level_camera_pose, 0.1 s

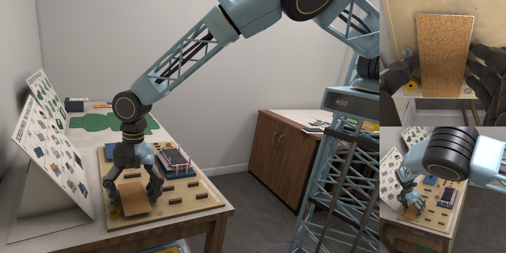R -130 432 594, 2 100 1, 92 -2 39, 88, tips 0 -57 176, 30 54 178, 0 54 178, -30 54 178. Camera 472, 3 32 95, 100 -9 0
R467608398502600501592498539088t500500500i500500500m500500500r500500500

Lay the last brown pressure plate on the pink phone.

R467608398502600501592498539075t500508500i500492500m500492500r500492500
